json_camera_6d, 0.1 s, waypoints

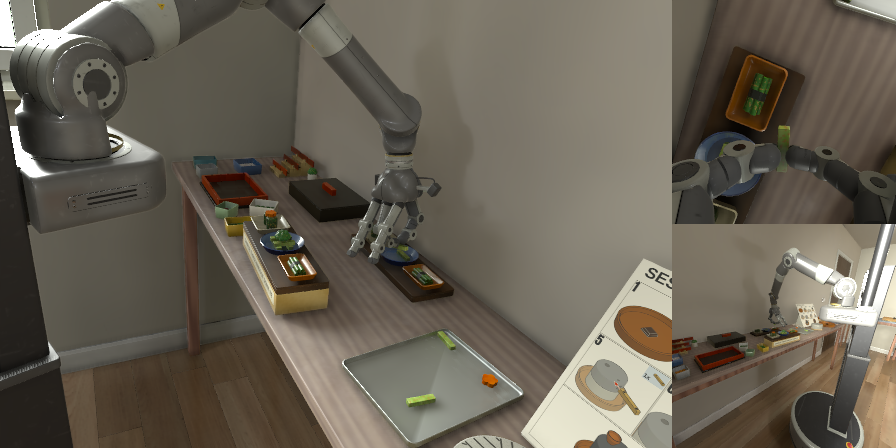R 140 45 1117, 3 96 28, -72 21 -66, 4, tips 0 -15 158, 30 116 164, 0 12 160, -30 116 164. Base. Camera 580, 9 -91 -40
{"arm": {"position": [0.140, 0.045, 1.117], "rotation": [0.689, 0.186, -0.700, -0.724, 0.211, -0.657], "gripper": 0.004, "thumb": [0.000, -0.015, 0.158], "index": [0.030, 0.116, 0.164], "middle": [0.000, 0.012, 0.160], "ring": [-0.030, 0.116, 0.164]}, "base": [0.000, 0.000, 0.000]}

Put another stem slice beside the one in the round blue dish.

{"arm": {"position": [0.143, 0.035, 1.157], "rotation": [0.569, 0.199, -0.798, -0.822, 0.155, -0.548], "gripper": 0.000, "thumb": [0.000, -0.014, 0.157], "index": [0.030, 0.116, 0.164], "middle": [0.000, 0.009, 0.159], "ring": [-0.030, 0.120, 0.161]}, "base": [0.000, 0.000, -0.001]}
